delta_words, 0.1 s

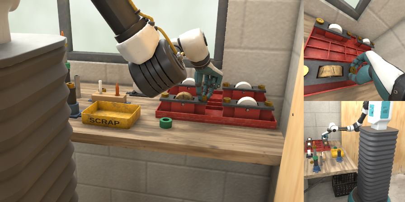R 185 324 975, 0 100 0, 66 0 75, 18, tips 17 29 124, 24 63 125, 6 62 125, -10 41 57, -22 41 52. Base. Camera 406, 0 34 94, 100 -1 0

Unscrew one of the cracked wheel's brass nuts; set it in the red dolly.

R right 0 ccw 25 close 15t498512497i499494498m500493497r500501499l500500500 B500500500
